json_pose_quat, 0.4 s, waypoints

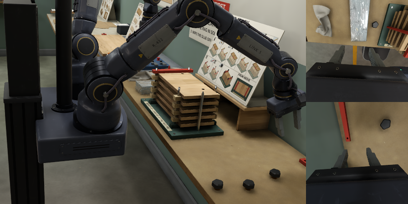R 629 -371 138, 34 0 -94, -94 1 -34, 50. L 401 390 227, 0 0 -100, 0 -100 0, 66. Base. Camera -161 -1226 606, 33 87 -36, 94 -32 8
{"right": {"position": [0.629, -0.371, 0.138], "rotation": [0.123, -0.694, 0.698, -0.123], "gripper": 0.050}, "left": {"position": [0.401, 0.390, 0.227], "rotation": [0.000, -1.000, 0.000, 0.001], "gripper": 0.066}, "base": [0.000, 0.000, 0.000]}

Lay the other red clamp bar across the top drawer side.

{"right": {"position": [0.629, -0.373, 0.138], "rotation": [0.124, -0.694, 0.698, -0.122]}, "left": {"position": [0.400, 0.389, 0.227], "rotation": [0.001, -1.000, 0.001, 0.001]}, "base": [0.047, -0.057, -0.001]}
